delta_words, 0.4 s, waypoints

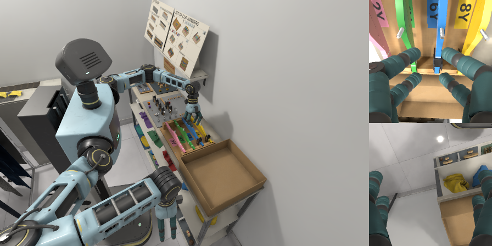R -20 659 244, 0 100 0, -20 0 98, 112, tips 19 -66 131, 19 66 131, -19 66 131, -19 -66 131. L 104 731 807, 9 96 -25, 89 4 46, 24, tips 19 21 131, 19 -20 131, -19 -20 131, -19 19 131. Base. Camera 874, 5 67 74, 100 -7 0

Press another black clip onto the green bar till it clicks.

R away 1 tipaway 0 L left 95 down 14 away 126 tipaway 0 open 3t500501500i500498500m500498500r500502500 B500500500
